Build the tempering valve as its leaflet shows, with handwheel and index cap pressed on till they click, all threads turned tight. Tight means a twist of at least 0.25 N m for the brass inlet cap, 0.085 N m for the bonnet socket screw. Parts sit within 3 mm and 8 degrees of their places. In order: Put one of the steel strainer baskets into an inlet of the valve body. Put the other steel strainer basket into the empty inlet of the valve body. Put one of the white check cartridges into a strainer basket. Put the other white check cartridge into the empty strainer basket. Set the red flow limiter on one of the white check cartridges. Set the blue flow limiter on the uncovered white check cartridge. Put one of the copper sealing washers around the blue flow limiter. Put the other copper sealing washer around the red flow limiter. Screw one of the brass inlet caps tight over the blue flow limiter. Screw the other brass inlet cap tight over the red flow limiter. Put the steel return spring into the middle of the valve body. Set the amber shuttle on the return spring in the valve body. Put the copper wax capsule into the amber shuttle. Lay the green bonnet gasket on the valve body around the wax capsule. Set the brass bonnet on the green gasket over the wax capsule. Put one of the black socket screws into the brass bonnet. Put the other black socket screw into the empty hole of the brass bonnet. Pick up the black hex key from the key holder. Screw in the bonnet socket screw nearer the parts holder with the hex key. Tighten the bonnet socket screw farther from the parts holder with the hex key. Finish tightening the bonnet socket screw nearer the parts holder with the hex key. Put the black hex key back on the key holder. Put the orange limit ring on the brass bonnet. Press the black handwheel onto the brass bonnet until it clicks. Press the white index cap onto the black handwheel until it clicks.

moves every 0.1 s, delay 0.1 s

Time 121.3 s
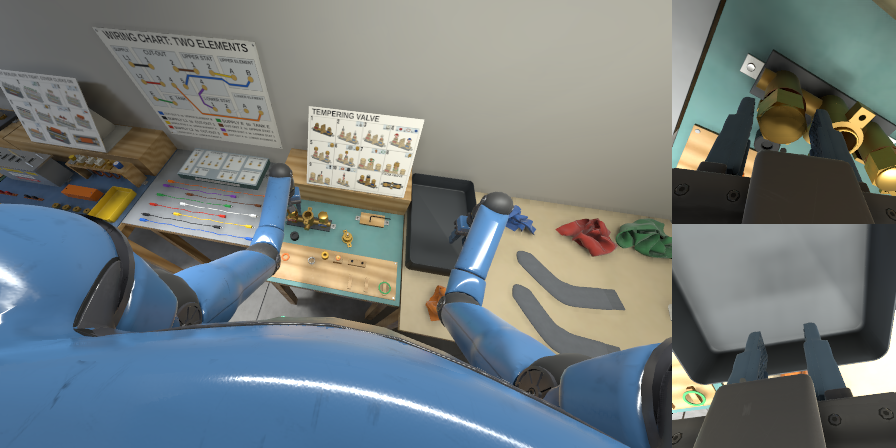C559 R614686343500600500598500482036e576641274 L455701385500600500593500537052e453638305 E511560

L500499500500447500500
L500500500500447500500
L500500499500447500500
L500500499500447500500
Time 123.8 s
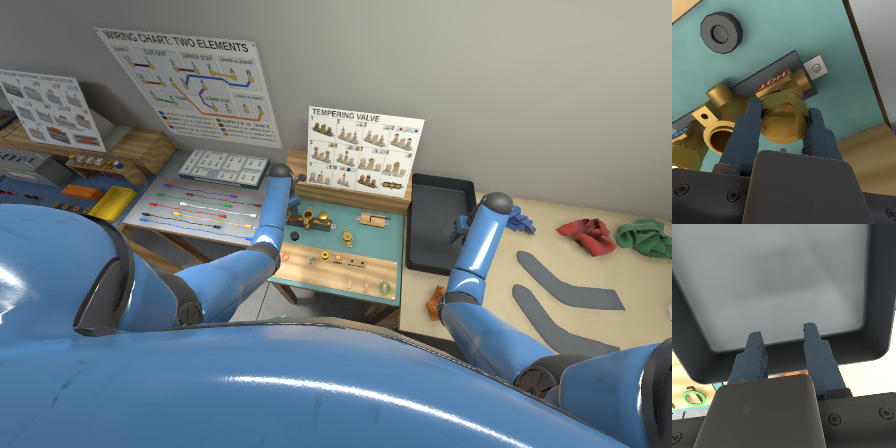C559 R614686343500600500598500482036e577641274 L455701385500600500446500584039e453638305 E511560

L501500499500554500500
L501500499500553500500
L501500499500553500500
L501500499500554500500
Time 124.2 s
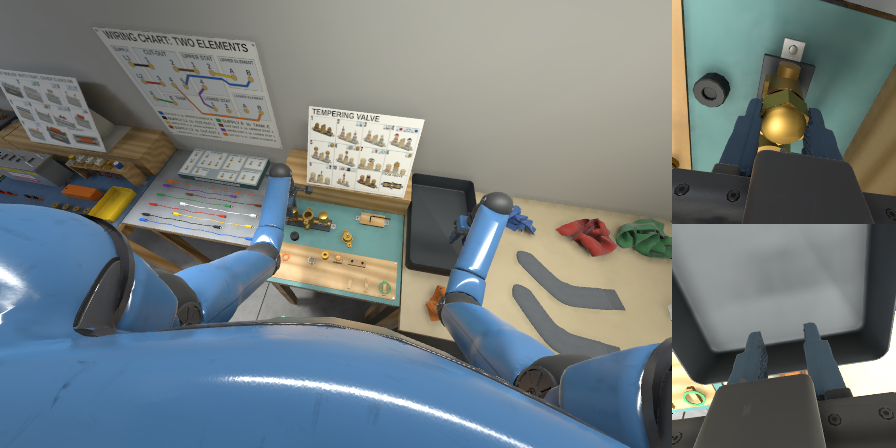C559 R614686343500600500598500482036e576641274 L455701385500600500533500595039e453638305 E511560

L501499499500554500500
L501499499500554500500
L501499499500554500500
L501499499500553500500
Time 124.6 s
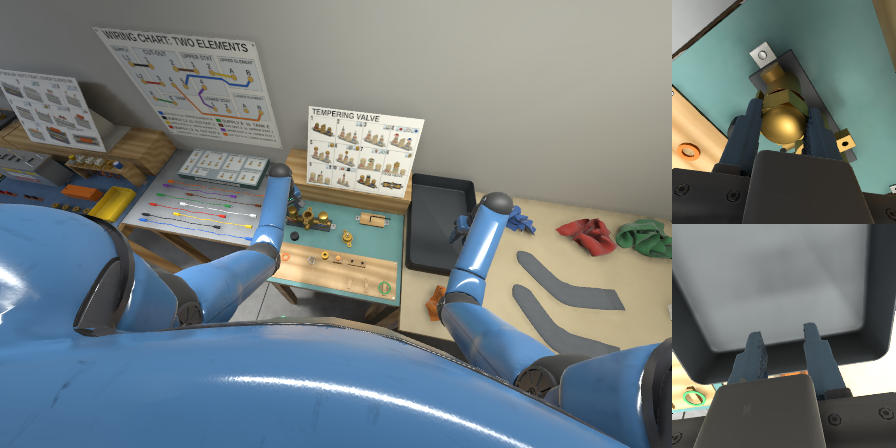C559 R614686343500600500598500482036e576641273 L454701384500600500591500541039e453637305 E511560

L501499499500553500500
L501499499500554500500
L501499499500554500500
L501499499500554500500
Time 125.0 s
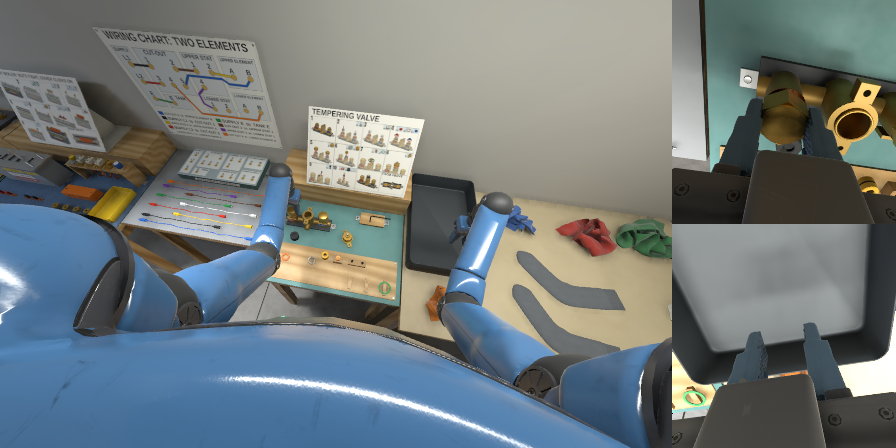C559 R614686343500600500598500482036e576641274 L455701385500600500593500463039e453637305 E511560

L500499499501553500500
L500499499501553500500
L500499499500554500500
L500499499500553500500
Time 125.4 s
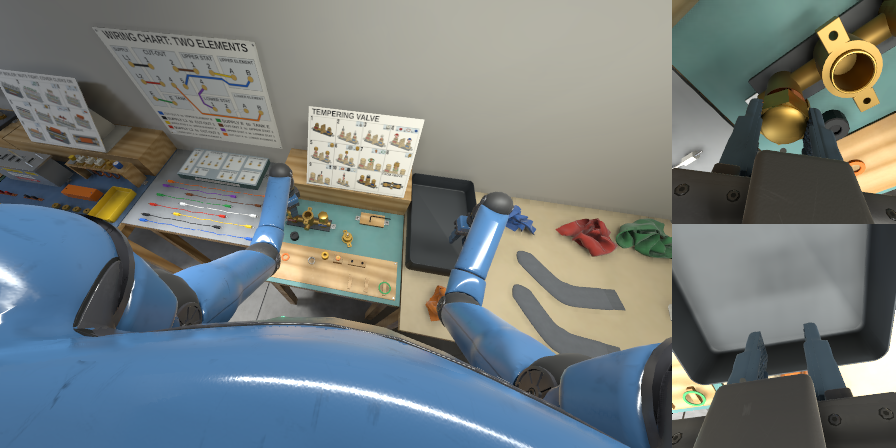C559 R614686343500600500598500482036e576641273 L454701384500600500547500412039e453637305 E511560

L500499499501553500500
L500499499500553500500
L500499500500553500500
L500499500500553500500
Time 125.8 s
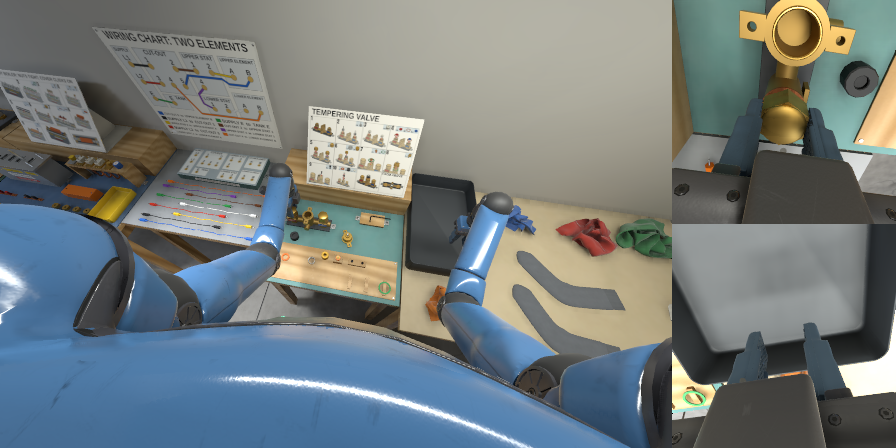C559 R614686343500600500598500482036e576641273 L454701384500600500469500405039e453637305 E511560

L500499500500550500500
L500499500500531500500
hold
hold
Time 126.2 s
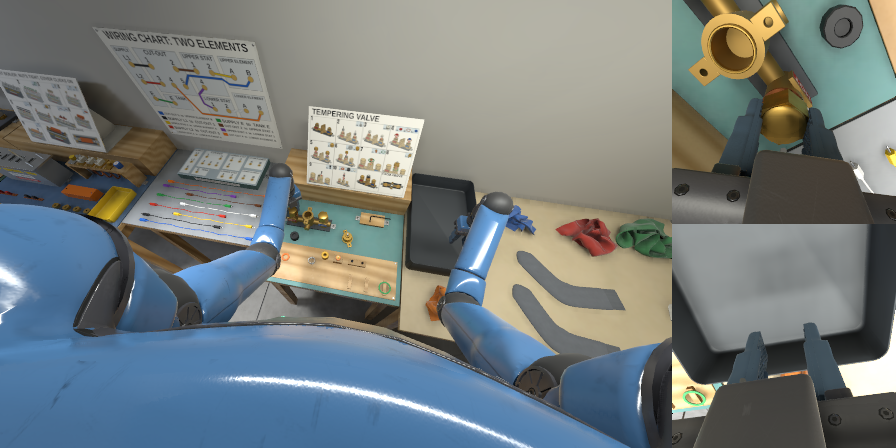C559 R614686343500600500598500482036e576641274 L455701385500600500416500446039e453637305 E511560

hold
hold
hold
L500498500
hold
hold
L501498500500500500513
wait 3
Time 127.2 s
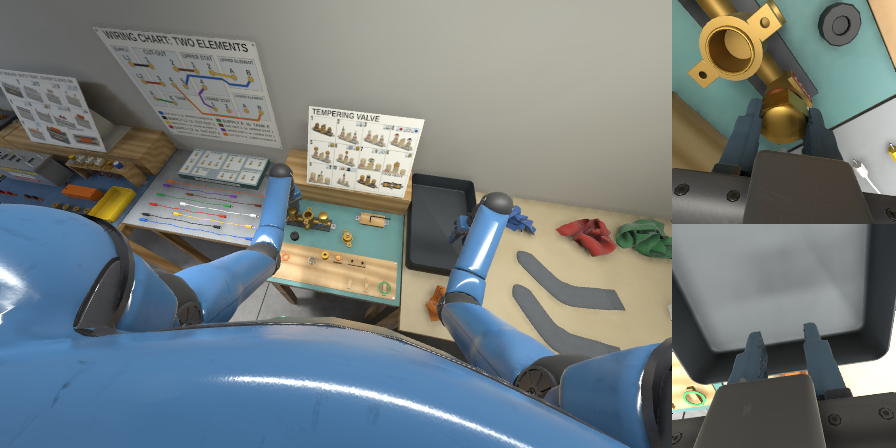C559 R614686343500600500598500482036e577641274 L455701385500600500416500446051e453637305 E511560

hold
hold
L499500500500488500500
L499500500500467500500
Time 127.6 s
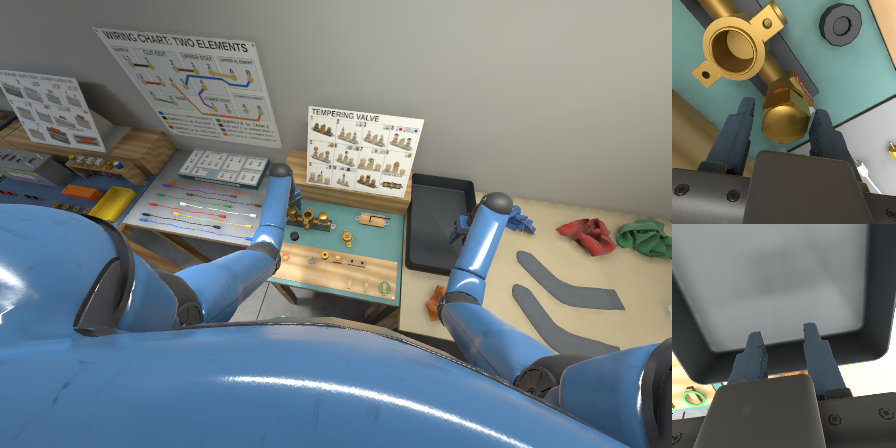C559 R614686343500600500598500482036e576641274 L455701385500600500417500444052e453637305 E511560

L500500500500452500500
L500500499500448500500
L500500499500448500500
L500500499500447500500
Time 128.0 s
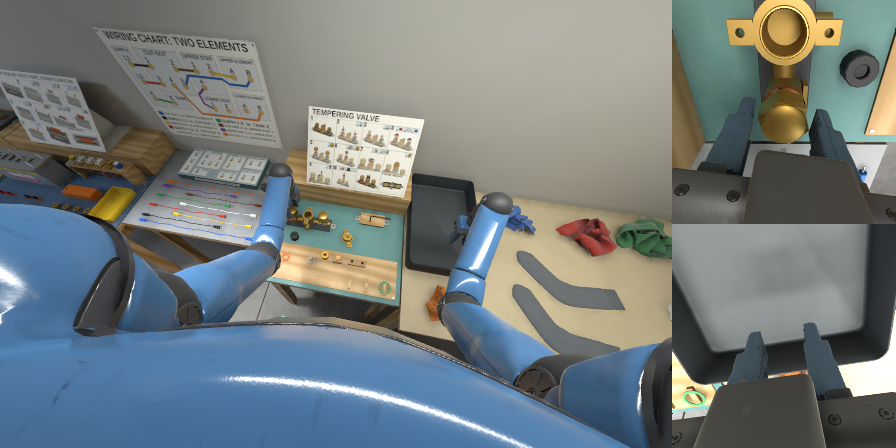C559 R614686343500600500598500482036e576641274 L455701385500600500474500404052e453637305 E511560

L500499500500447500500
L500499500500447500500
L500500500500447500500
L500500500500447500500
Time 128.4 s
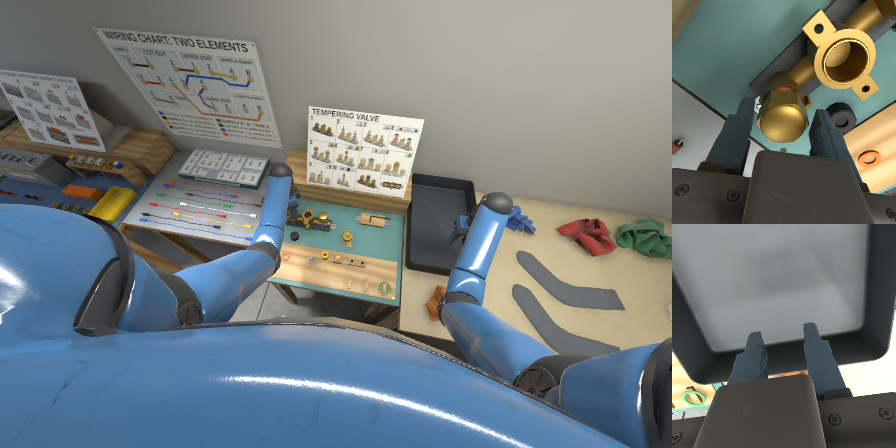C559 R614686343500600500598500482036e576641274 L455701385500600500551500414052e453637305 E511560

L500499500500447500500
L500499500500447500500
L500500500500447500500
L500500500501447500500
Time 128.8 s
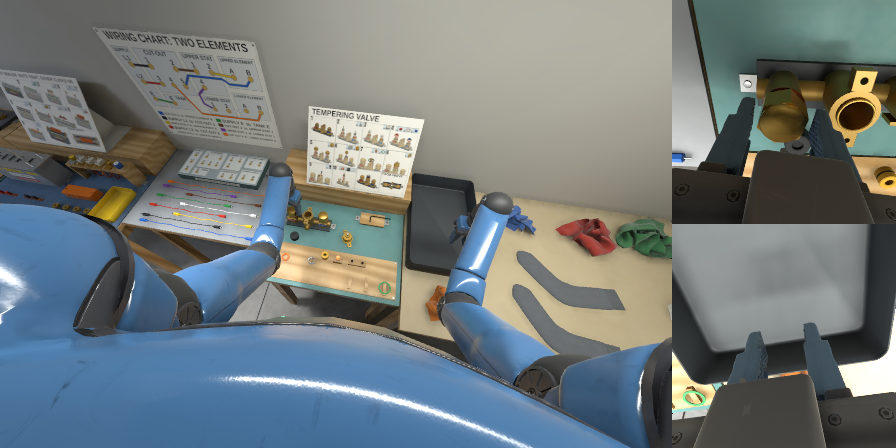C559 R614686343500600500598500482036e576641274 L455701385500600500597500478052e453637305 E511560

L500500500501447500500
L500500499500447500500
L500499499500447499500
L500499500500447499500
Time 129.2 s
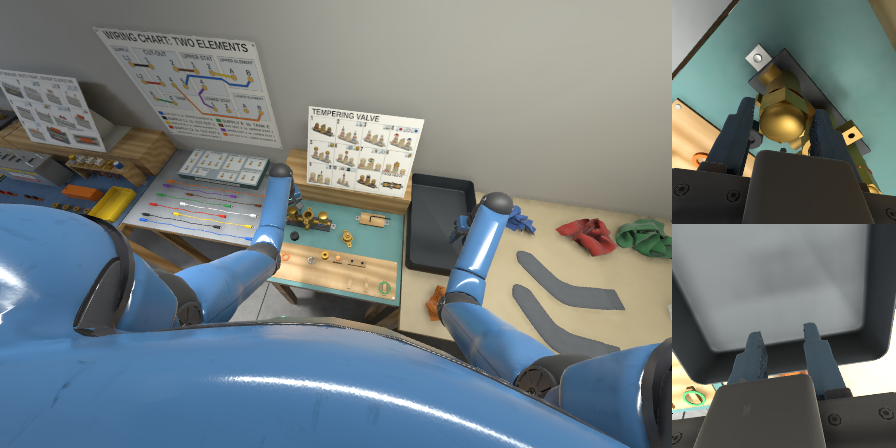C559 R614686343500600500598500482036e576641274 L455701385500600500584500555052e453638305 E511560

L500500500500447500500
L500500500500447500500
L500500500500447500500
L500499500500447500500
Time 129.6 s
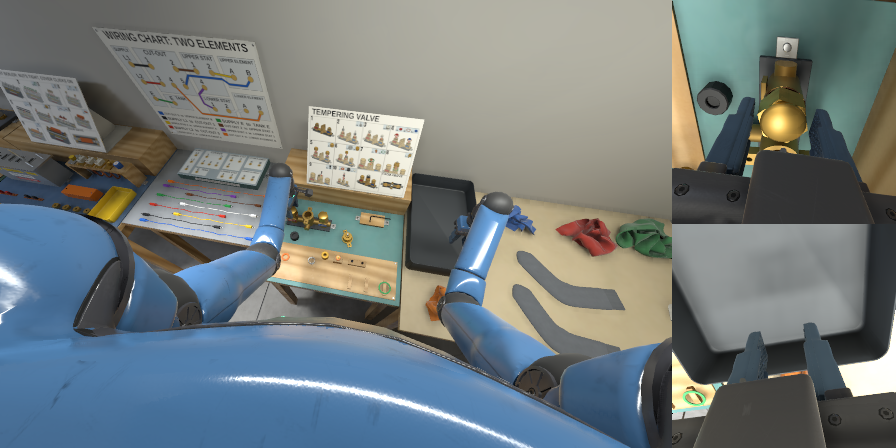C559 R614686343500600500598500482036e576641274 L455701385500600500518500598052e453638305 E511560

L500499500500447500500
L500500500500447500500
L500500500500447500500
L500500500500447500500
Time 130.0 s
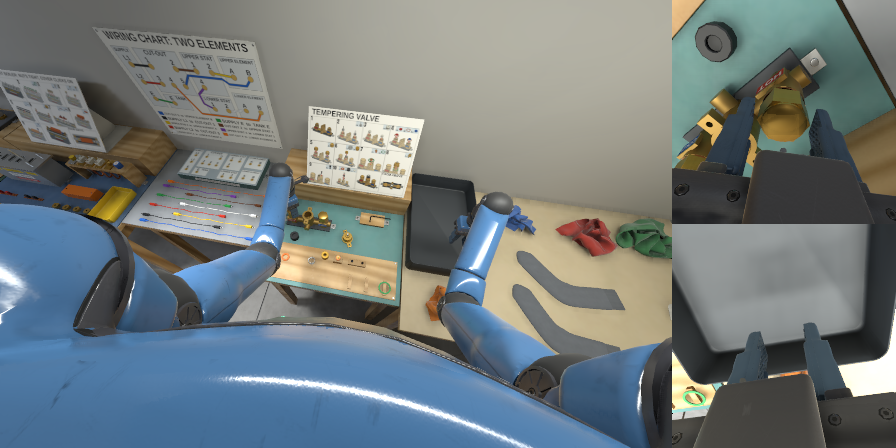C559 R614686343500600500598500482036e576641274 L455701385500600500442500581052e453637305 E511560

L500500499500459500500
L500499499500481500500
hold
hold
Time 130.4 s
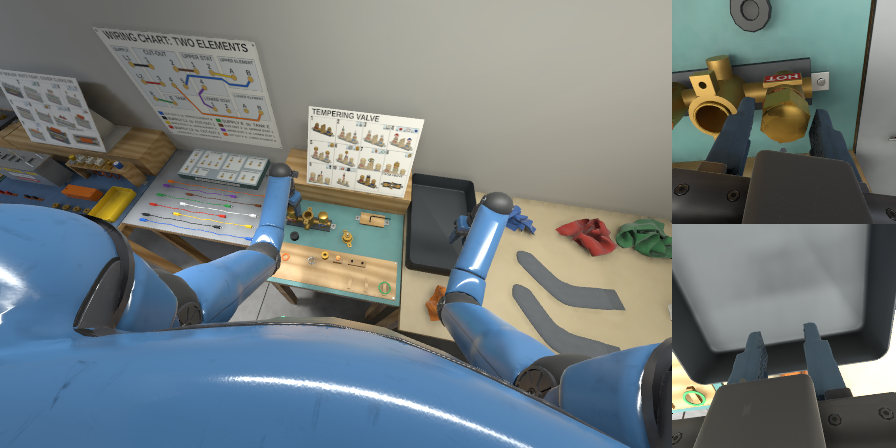C559 R614686343500600500598500482036e576641274 L455701385500600500411500546052e453637305 E511560

L500500500500500500478
hold
hold
hold
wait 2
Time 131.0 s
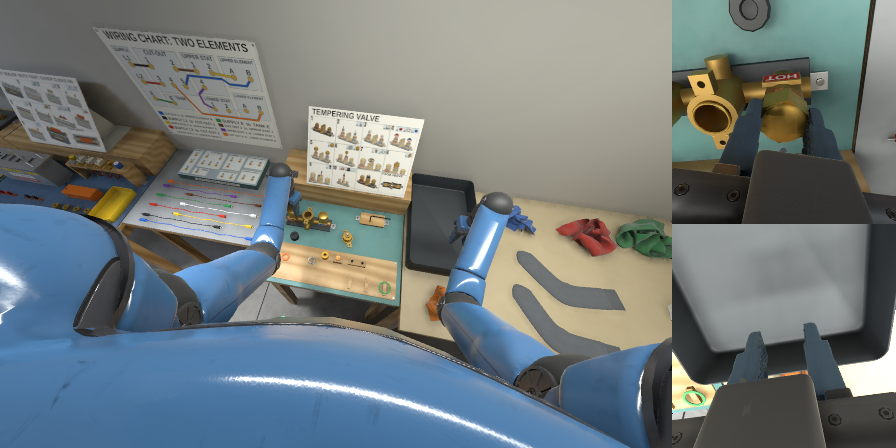C559 R614686343500600500598500482036e576641274 L455701385500600500411500546039e453637305 E511560

L500500499500512500500
L500500499500534500500
L500500499500548500500
L500500500500552500500
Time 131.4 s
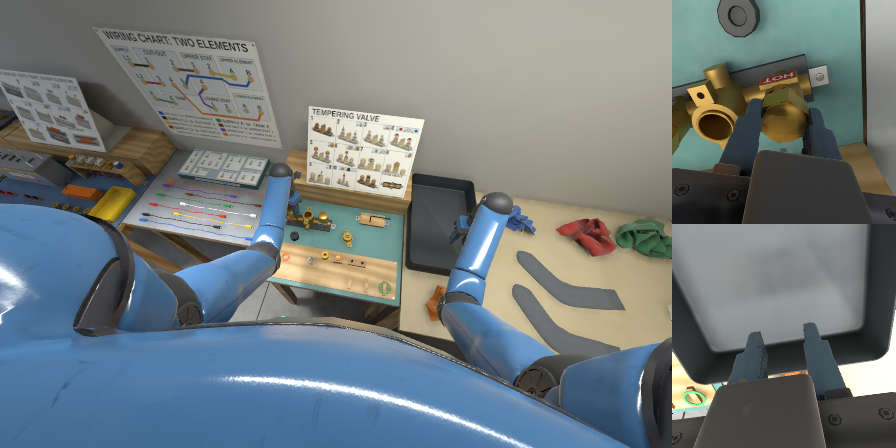C559 R614686343500600500598500482036e576641274 L454701385500600500431500572039e453637305 E511560

L500499500500553500500
L500499500500553500500
L500499500500553500500
L500499500500553500500
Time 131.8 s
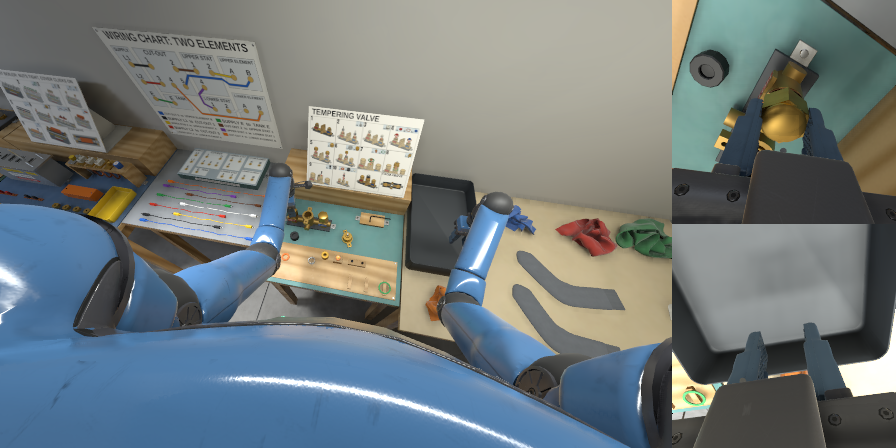C559 R614686343500600500598500482036e576641274 L455701385500600500494500600039e453638305 E511560

L500499500500553500500
L500499500500553500500
L500499500500553500500
L500499500500553500500
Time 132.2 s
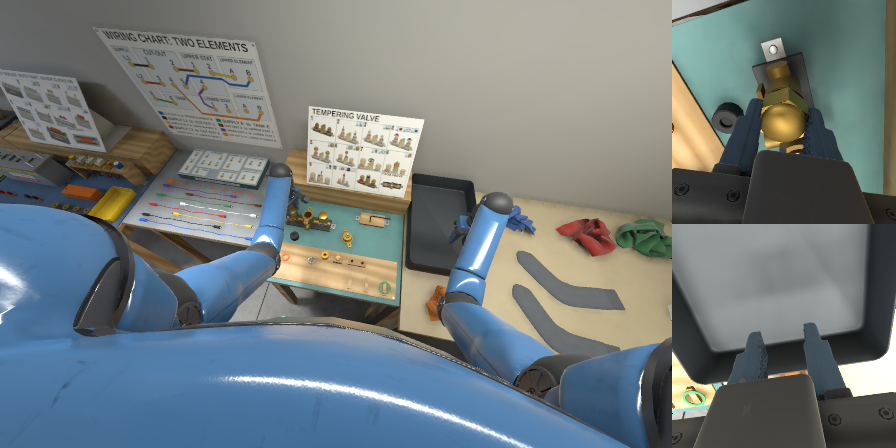C559 R614686343500600500598500482036e576641274 L455701385500600500568500574039e453638305 E511560

L500499500500553500500
L500499500500553500500
L500499500500554500500
L501499500500553500500
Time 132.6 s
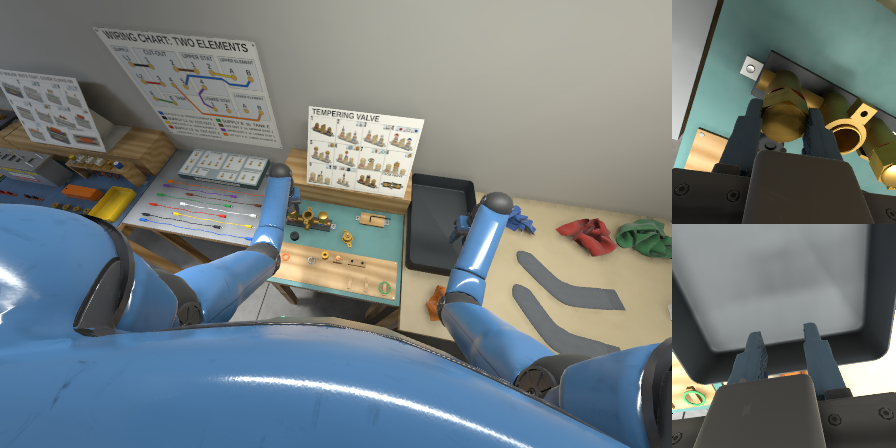C559 R614686343500600500598500482036e576641274 L454701385500600500600500492039e453638305 E511560

L501499500500553500500
L501499500500553500500
L501499500500553500500
L501499500500553500500
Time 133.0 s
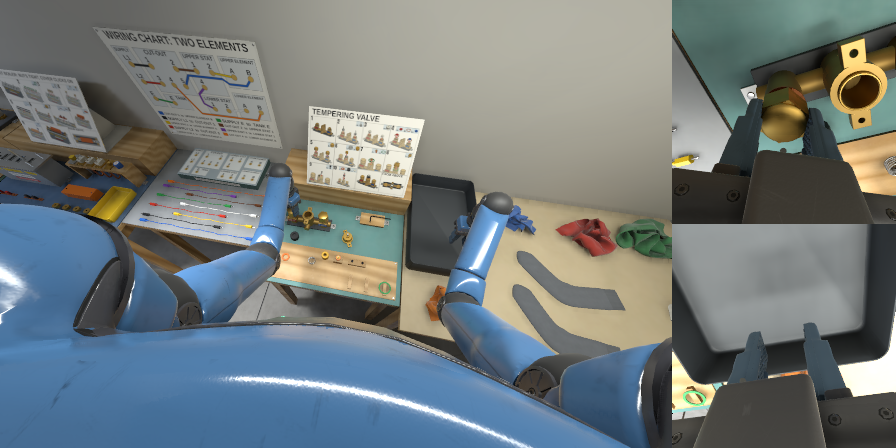C559 R614686343500600500598500482036e577641274 L455701385500600500564500423039e453637305 E511560

L501499500500553500500
L501499500500553500500
L501499500500553500500
L501499500500553500500
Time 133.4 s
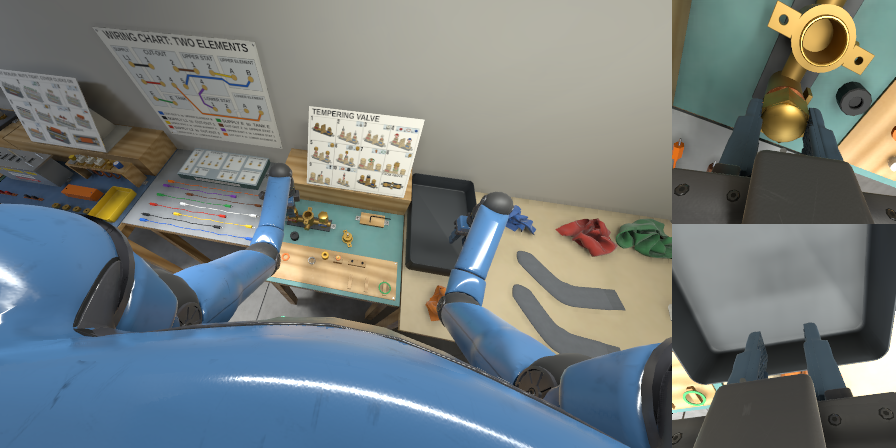C559 R614686343500600500598500482036e576641274 L454701385500600500498500400039e453637305 E511560

L501499500500553500500
L501498500501553500500
L501498500501541500500
L501498500500520500500
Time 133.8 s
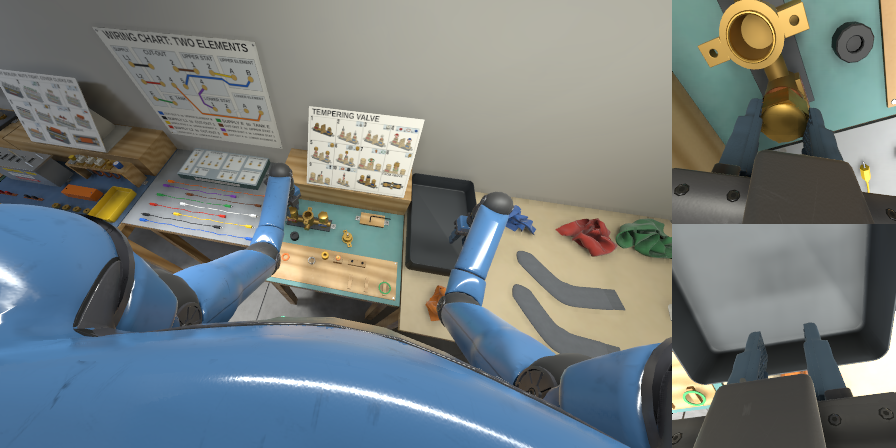C559 R614686343500600500598500482036e576641273 L454701385500600500422500438039e453637305 E511560

hold
hold
hold
L501498499500500500514
hold
